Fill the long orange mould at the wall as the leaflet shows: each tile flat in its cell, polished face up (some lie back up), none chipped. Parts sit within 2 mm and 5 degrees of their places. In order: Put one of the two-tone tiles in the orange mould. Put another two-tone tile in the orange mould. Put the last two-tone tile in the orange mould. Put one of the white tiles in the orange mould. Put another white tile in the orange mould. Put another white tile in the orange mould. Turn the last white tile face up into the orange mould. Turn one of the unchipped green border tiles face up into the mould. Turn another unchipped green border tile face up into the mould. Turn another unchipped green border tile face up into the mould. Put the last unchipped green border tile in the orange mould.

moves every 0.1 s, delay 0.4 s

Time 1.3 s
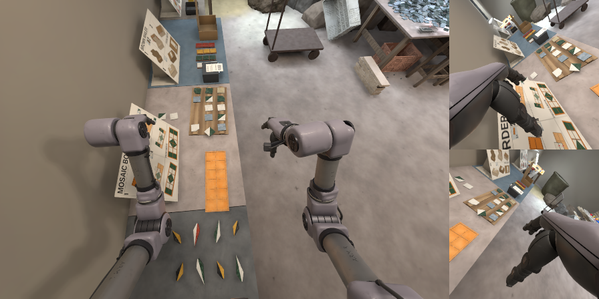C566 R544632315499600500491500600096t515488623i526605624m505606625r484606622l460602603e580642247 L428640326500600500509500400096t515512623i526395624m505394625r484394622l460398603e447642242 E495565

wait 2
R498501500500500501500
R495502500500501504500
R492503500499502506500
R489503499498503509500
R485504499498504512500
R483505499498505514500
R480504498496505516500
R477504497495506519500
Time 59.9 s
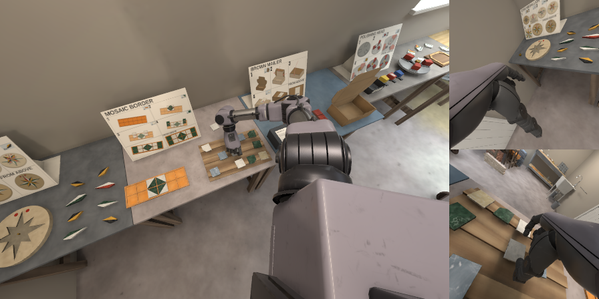C561 R517702357500600500532500405032t515514610i524579611m505544574r489540566l473537559e568614349 L391641185500600500598500480071t515512623i526395625m505456574r489460566l473462560e476643180 E422561

R499510500
R499520500
R500519498500499500500
R500513499
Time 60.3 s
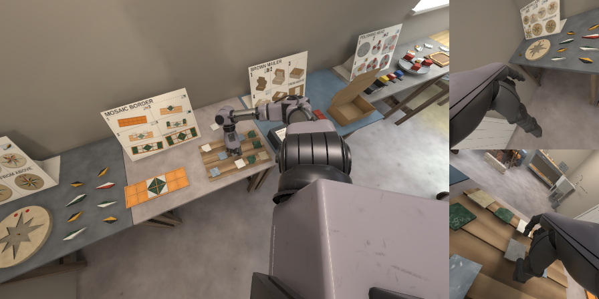C561 R517702357500600500532500405032t515514610i524579611m505544574r489540566l473537559e568614349 L391641185500600500598500480071t515512623i526395625m505456574r489460566l473462560e476643180 E422561

R500507501
hold
hold
hold
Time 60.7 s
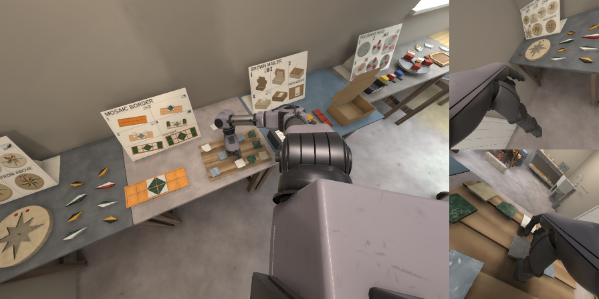C561 R517709356500600500532500405032t515514610i524579611m505544574r489540566l473537559e566621344 L391641185500600500598500480071t515512623i526395625m505456574r489460566l473462560e476643180 E422561

Rt501503498i500496498
Rt500505498i499495498
hold
Ri500500501
Rt501505499i500497499m500500499r500500499
Rt501505499i500496499m500500498r500500497l500500498
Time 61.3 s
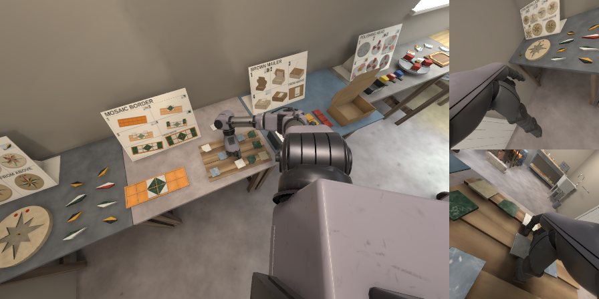C561 R517710357500600500533500405031t515515610i524578611m505544574r489540566l473537559e565623343 L391641185500600500598500480071t515512623i526395625m505456574r489460566l473462560e476643180 E422561

R500493500i500495498m500500497
R500480500i500496499m500500497r500500497l500500498
R492470497500504500500t501505500i500495499m500500497r500501498l500501498
R478467491500509500500t501506500i500494499m500500497r500501498
R464476485499513500500t500507499m500500497r500501498l500500498
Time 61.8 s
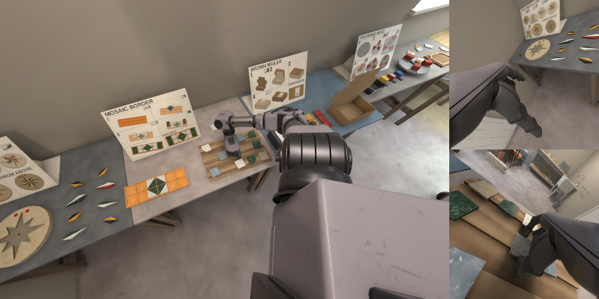C561 R517710357500600500532500405026t515519608i523575609m505544573r489540564l473537558e565623343 L391641185500600500598500480071t515512623i526395625m505456574r489460566l473462560e476643180 E422561

R455489481499517500500t500508498i499493498m500500497r500501497l500500498
R451498479499519501500i500492497
R450501479500519501500t501509498i499491497m500500498r500501498l500501498
R451501481500519500500
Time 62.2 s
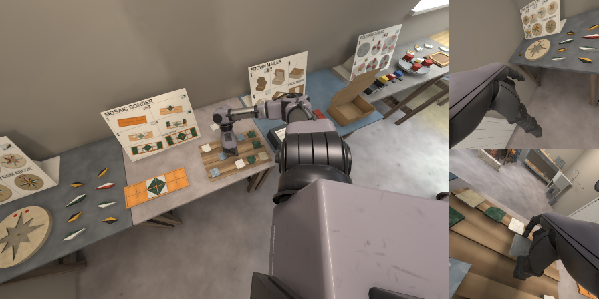C561 R511697354500600501524501403025t516519609i523575610m505544569r489541562l473538556e567612350 L391641185500600500598500480071t515512623i526395625m505456574r489460566l473462560e476643179 E422561

R450501480500519500500t502511497i499490496m500501498r500501498l500501498
R450501480500519501500
R450501480500519501500
R450501480500519501500i499489496m500500498r500500499l500501499
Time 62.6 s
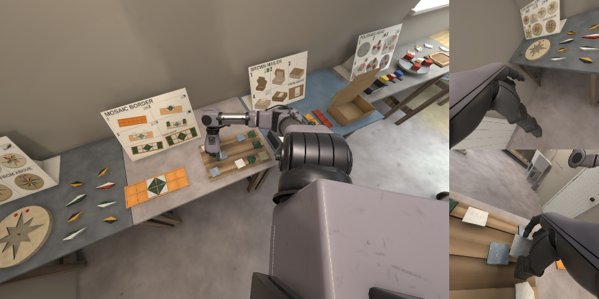C561 R490696345500600500497500400025t515519609i523575610m505544566r488542559l473539554e560623345 L391641185500600500598500480071t515512623i526395625m505456574r489460566l473462560e476643180 E422561

R451501480501519500500
R452501480501519500500
R451501480500519501500
R451501480500519501500
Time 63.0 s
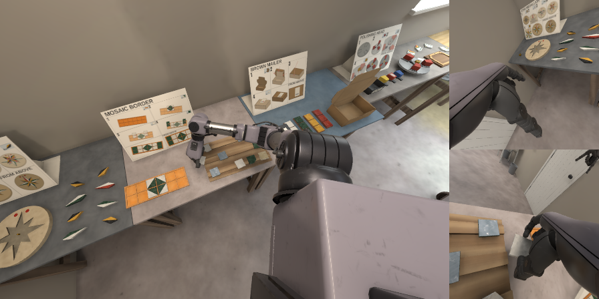C561 R468697337500600499468500405026t515519609i523575610m505545564r488543557l472539552e548636334 L391641185500600500598500480071t515512623i526395625m505456574r489460566l473462560e476643180 E422561

R451501480501519501500
R451501481501519501500
R451501480501519500500
R451501480501519500500
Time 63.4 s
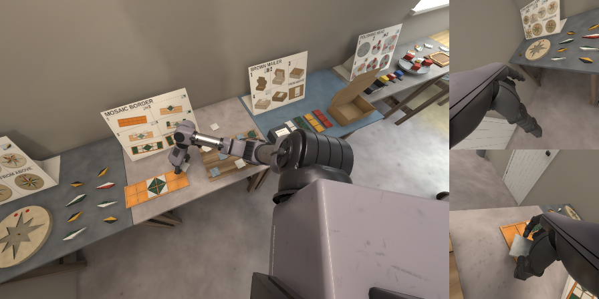C561 R446697328501600499442499419026t515519609i523575610m505545563r488543556l472540551e533644321 L391641185500600500598500480071t515512623i526395625m505456574r489460566l473462560e476643180 E422561

R451501480501519501500
R451501481501519501500
R451501481502519500500
R453506481502518500500
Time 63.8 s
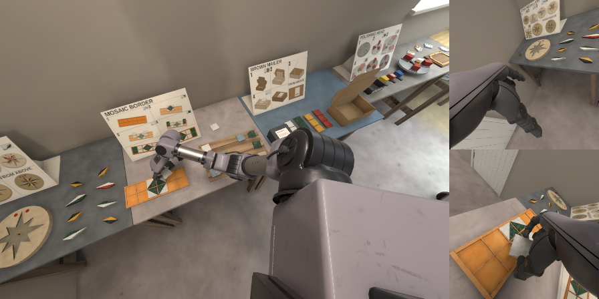C561 R424698319501600499421500439026t515519609i523575610m505545563r488543556l472540551e517647307 L391641185500600500598500480071t515512623i526395625m505456574r489460566l473462560e477643180 E422561

R460514483501515501500
R471522488501511501500
R486526496501506501500
R496522500
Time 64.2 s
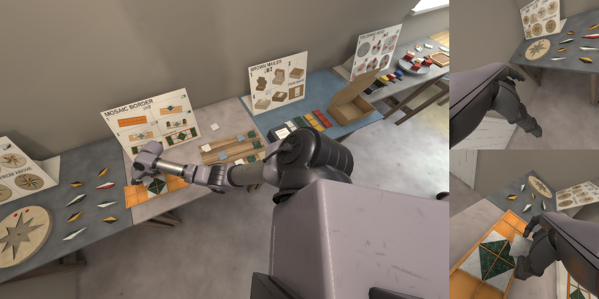C561 R403698310501600499407500463026t515519609i523575610m505545563r488543556l472540551e500643293 L391641185500600500598500480071t515512623i526395625m505456574r489460566l473462560e477643180 E422561

R501511501
R502504501501500500500
R501501501
hold
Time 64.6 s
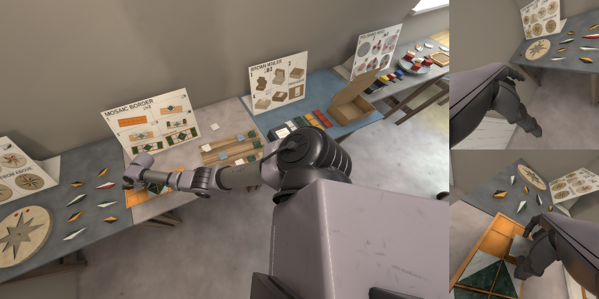C561 R392707306500600499403500477026t515519609i523575610m505545563r488543556l472540551e487635288 L391641185500600500598500480071t515512623i526395625m505456574r489460566l473462560e477643180 E422561

hold
hold
hold
R501504500
R501508500500501500500
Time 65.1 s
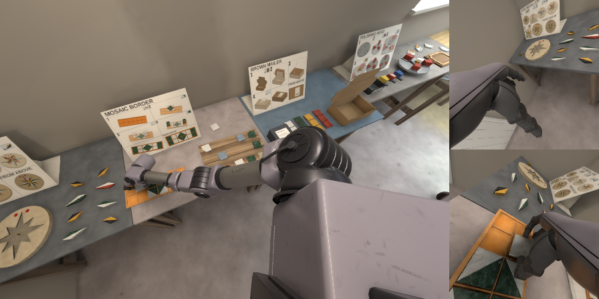C561 R392709306500600500403500477026t515519609i523575610m505545563r488543556l472540551e486634288 L391641185500600500598500480071t515512623i526395625m505456574r489460566l473462560e476643180 E422561

R501509500
R500507500
R500504500
hold
Rt503512497r500500499l500500499
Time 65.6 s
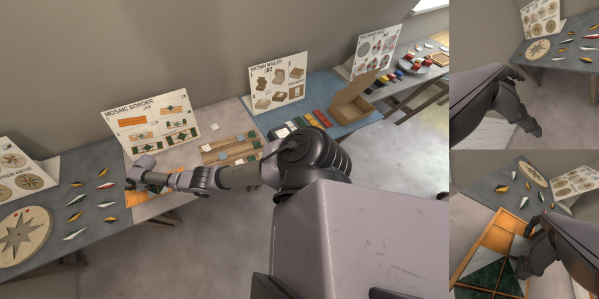C561 R393711306500600500403500478026t515519609i523575610m505545563r488543556l472540551e486634288 L391641185500600500598500480071t515512623i526395625m505456574r489460566l473462560e476643180 E422561

hold
Rt502509498i499492497
Rt501503499i500497499r500500501l500500501
R501501500t499500500i500501500r500500501l500500501
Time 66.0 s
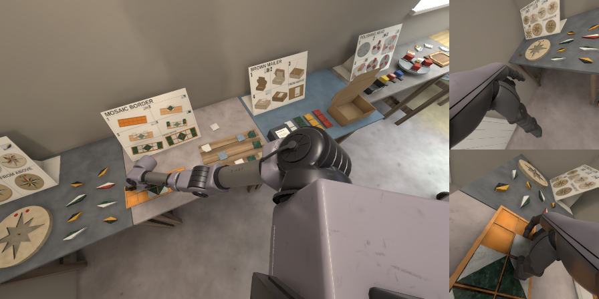C561 R392712306500600500403500478026t515519609i523575610m505545563r488543556l472540551e485633288 L391641185500600500598500480071t515512623i526395625m505456574r489460566l473462560e476643180 E422561

R501500500t499499500
R500499500t499498500i500501500
R500498500i500502500
R500496500t500496501i500503502m500500502r500499501l500499501
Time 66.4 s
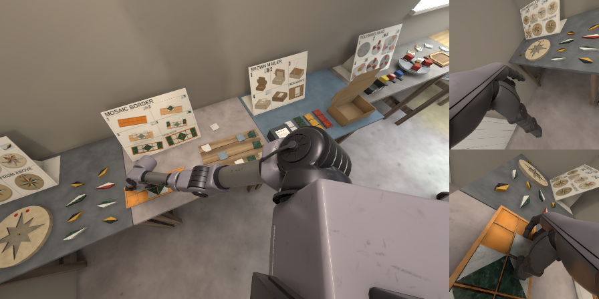C561 R393712306500600500403500478026t515519609i523575610m505545563r488543556l472540551e485633288 L391641185500600500598500480071t515512623i526395625m505456574r489460566l473462560e477643180 E422561

R500492499i500502501m500499506r500499505l500499504
R500488500t501497501r500498506l500499504
R500491500m500500506r500498506l500499505
Rm500500506r500499505l500499504
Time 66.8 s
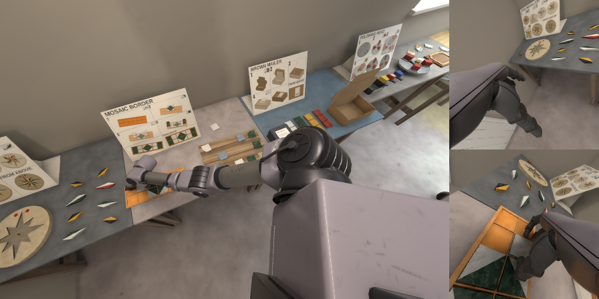C561 R393712306500600500403500478028t515517609i524577610m505545563r488543557l472540552e485633288 L391641185500600500598500480071t515512623i526395625m505456574r489460566l473462560e476643180 E422561

hold
Rr500500502l500499502
Rm500500501
Rm500500501
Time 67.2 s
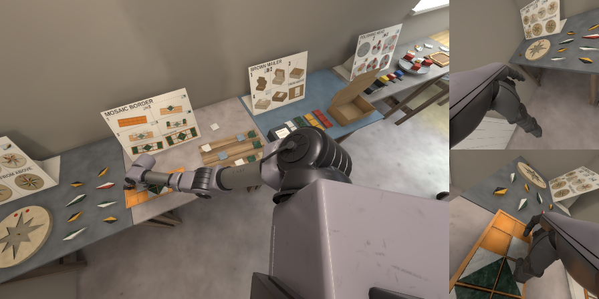C561 R393708306500600500403500478032t515514610i524578611m505544570r489540563l473539557e488635287 L391641185500600500598500480071t515512623i526395625m505456574r489460566l473462560e476643180 E422561

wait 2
R503487501500501501500
R509475503500503500500
R527479506500509500500
R543488510500514500500
R554496512500517499500
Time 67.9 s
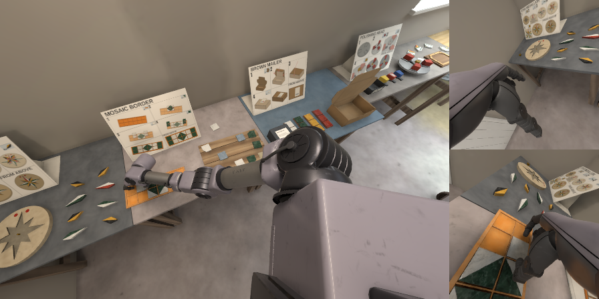C561 R393708306500600500403500478032t515514610i524578611m505544574r489540566l473537559e488635287 L391641185500600500598500480071t515512623i526395625m505456574r489460566l473462560e476643180 E422561

R555498514500518499500
R554499514499518500500
R554500514499518500500
R555500514500518499500
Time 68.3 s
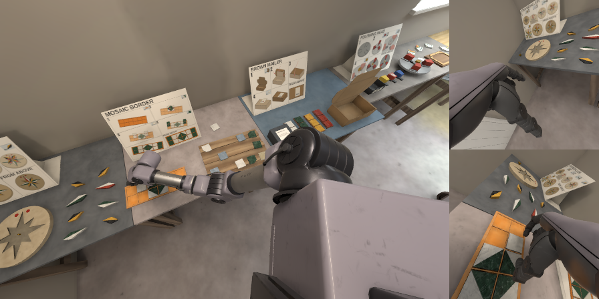C561 R403699309499600500401499490032t515514610i524578611m505544574r489540566l473537559e502646285 L391641185500600500598500480071t515512623i526395625m505456574r489460566l473462560e476643179 E422561

R554499513500518499500
R554499513500518499500
R553500513500517499500
R555500514500518500500
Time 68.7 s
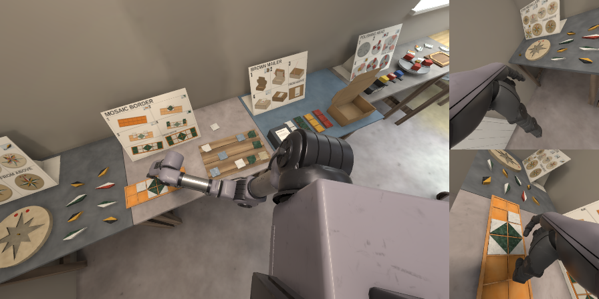C561 R427698314499600500401499517032t515514610i524578611m505544574r489540566l473537559e526654283 L391641185500600500598500480071t515512623i526395625m505456574r489460566l473462560e476643179 E422561

R555500514500518500500
R553499513500517499500
R554499513500518499500
R552499513500517499500
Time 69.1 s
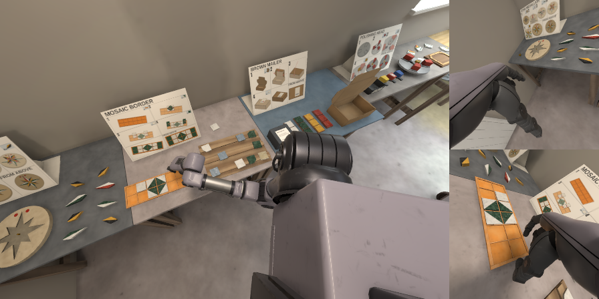C561 R450698320500600500409500542032t515514610i524578611m505544574r489540566l473537559e548656283 L391641185500600500598500480071t515512623i526395625m505456574r489460566l473462560e476643179 E422561

R552499513500517499500
R554499513500518500500
R554499513500518500500
R553499513500518499500
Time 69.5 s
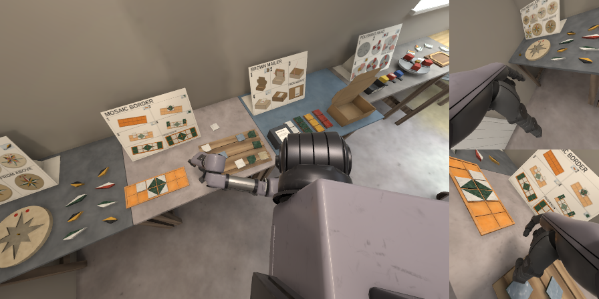C561 R474697326499600500424500565032t515514610i524578611m505544574r489540566l473537559e571651286 L391641185500600500598500480071t515512623i526395625m505456574r489460566l473462560e476643179 E422561

R553499513500517499500
R552500513500517500500
R550503513500517500500
R534512508501512499500
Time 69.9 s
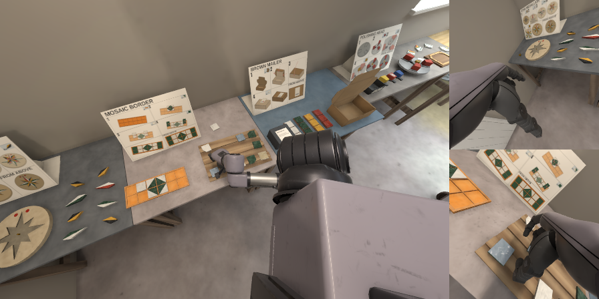C561 R497696331499600500444500583032t515514610i524578611m505544574r489540566l473537559e591640293 L391641185500600500598500480071t515512623i526395625m505456574r489460566l473462560e476643179 E422561

R516520503500506499500
R504515500
hold
hold
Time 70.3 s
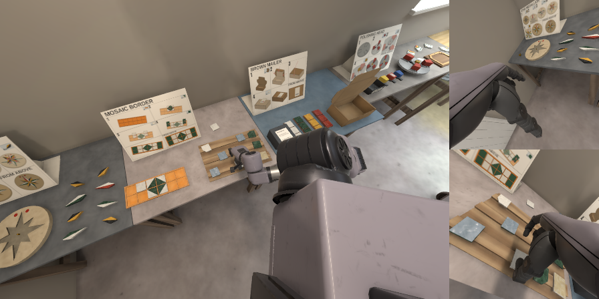C561 R520696337500600500467500594032t515514610i524578611m505544574r489540566l473537559e606623304 L391641185500600500598500480071t515512623i526395625m505456574r489460566l473462560e476643179 E422561

hold
hold
R501510500
R502520499
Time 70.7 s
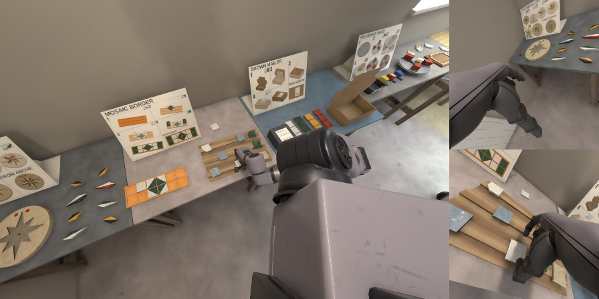C561 R525702338500600500472500596032t515514610i524578611m505544574r489540566l473537559e607623302 L391641185500600500598500480071t515512623i526395625m505456574r489460566l473462560e476643180 E422561

R502520499
R500514500
R500507500
hold
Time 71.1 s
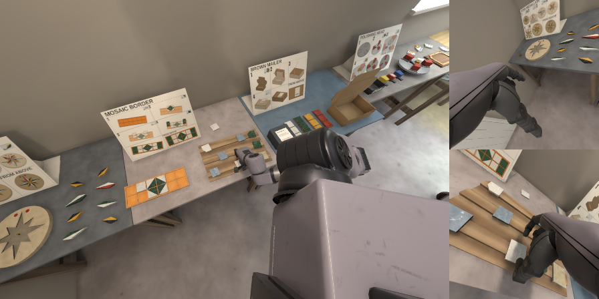C561 R525704338500600500472500596032t515514610i524578611m505544574r489540566l473537559e606624301 L391641185500600500598500480071t515512623i526395625m505456574r489460566l473462560e476643180 E422561

hold
hold
hold
hold
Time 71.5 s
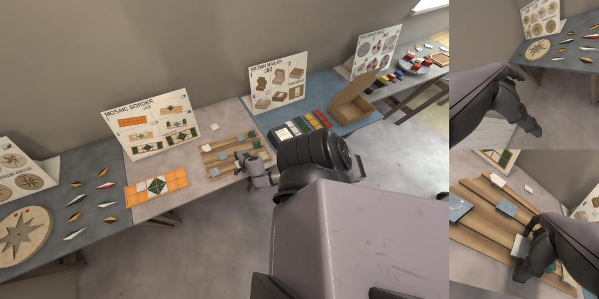C561 R525710338500600500472500596032t515514610i524578611m505544574r489540566l473537559e605628297 L391641185500600500598500480071t515512623i526395625m505456574r489460566l473462560e476643180 E422561

R500500501
hold
R501500501
hold
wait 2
